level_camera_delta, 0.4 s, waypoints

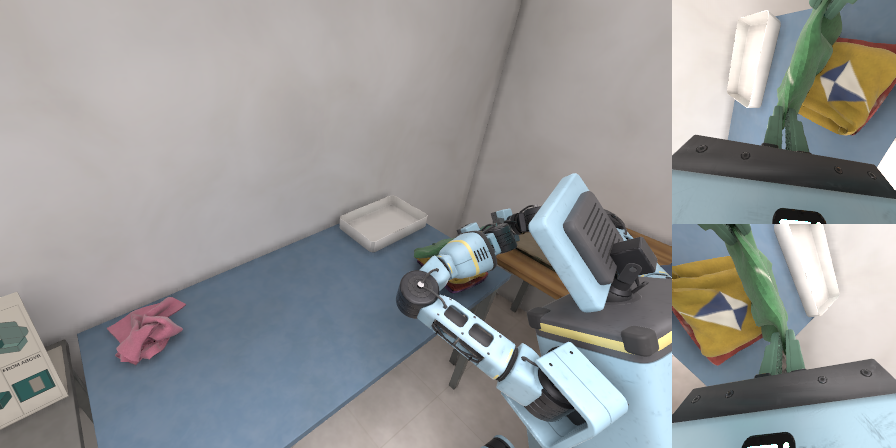R 528 718 987, -49 66 57, -24 -72 65, 7. L 420 720 918, -27 66 70, 46 73 -51, 6. Base. Camera 911, 1 57 82, 100 -2 0

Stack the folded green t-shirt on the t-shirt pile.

R518546470504501502499 L520546470504499503501 B500500500
